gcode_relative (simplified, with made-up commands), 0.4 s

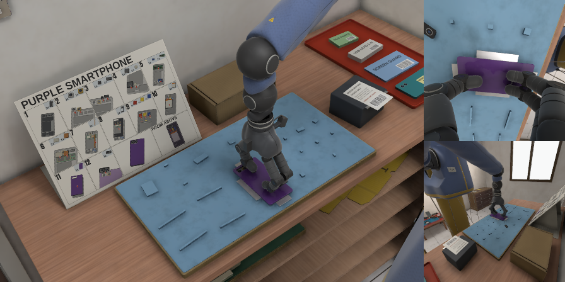R 603 -7 39, -1 1 -100, -100 7 1, 43, tips 0 -34 159, 15 31 160, -15 32 160. Camera -46 645 1034, 58 -45 -68, -67 -74 -8

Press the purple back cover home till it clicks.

G91 G1 X-0.2 Y0.9 Z-3.4 A0.0 B0.0 C0.0 S43.1
